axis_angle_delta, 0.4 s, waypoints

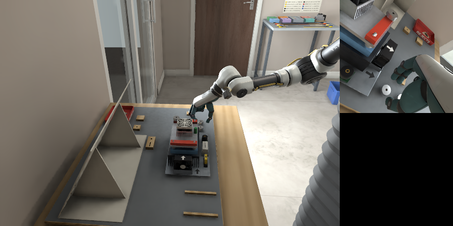R 417 -475 881, -1 0 -100, 95 -31 -1, 35, tips 15 21 124, 24 72 125, 6 71 126, -10 41 66, -22 39 60. Base. Camera 728 378 1466, -17 -84 -52, -98 21 -2

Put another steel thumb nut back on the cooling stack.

position: 0.2 0.1 -3.5; rotation: -0.16 -0.68 0.72 0.7; gripper: 3.5; thumb: 0.0 0.1 0.0; middle: 0.0 0.1 -0.1; ring: 0.0 0.0 -0.1; little: 0.0 0.0 0.0
base: 0.0 0.0 0.0
